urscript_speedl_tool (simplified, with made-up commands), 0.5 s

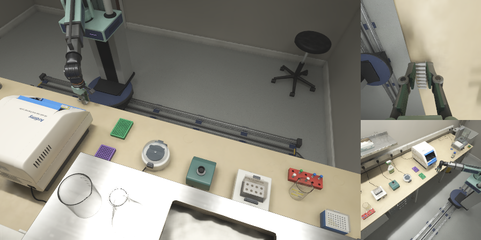R -561 1082 991, -1 100 -2, -44 -2 -90, 20. Base. Camera 1101, 1 79 62, 100 -1 0

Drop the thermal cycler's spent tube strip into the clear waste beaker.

speedl(in_tool([0.032, 0.052, -0.096, 0.00, 0.00, 0.00]), a=5)
rq_move(209)
set_base([0.000, 0.000, 0.000])
